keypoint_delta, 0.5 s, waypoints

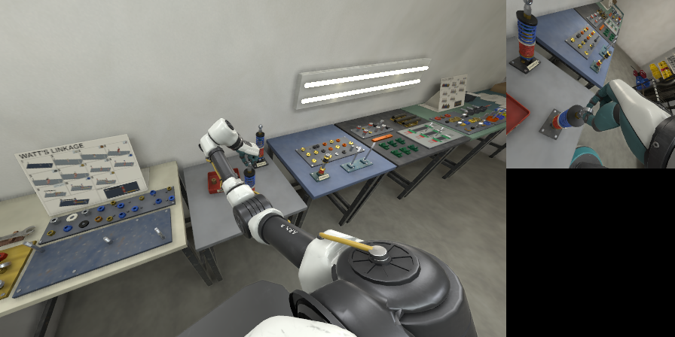R -17 504 573, 0 100 0, 92 0 39, 2, tips 15 35 124, 16 59 125, 6 45 63, -10 42 56, -22 41 51. Base. Head -32 43. Camera 806, 0 68 73, 100 0 0

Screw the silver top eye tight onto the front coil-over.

R500500500512500471488500526t500489500i499509501m500498507r500498508l500498506 B500500500 E501500
